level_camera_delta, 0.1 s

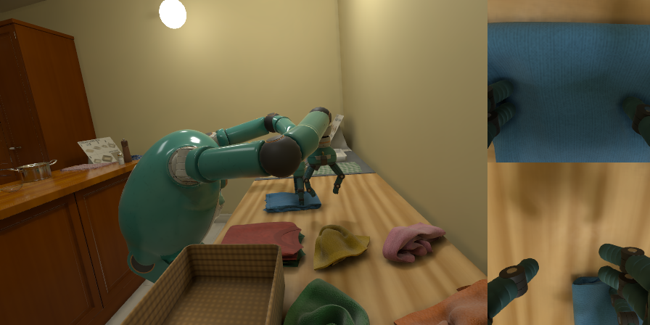R 230 281 832, 0 100 1, -99 0 14, 55, tips 0 -37 145, 12 35 147, -12 35 147. L 182 352 995, -1 100 0, -15 0 -99, 100, tips 0 59 146, 12 -58 147, -12 -58 147. Base. Camera 1156, -2 18 98, 99 12 0

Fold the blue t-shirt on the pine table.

R500500500500500500501t500501500i500500500m500499500 L501499500500500500499t500499500i500502500m500500500
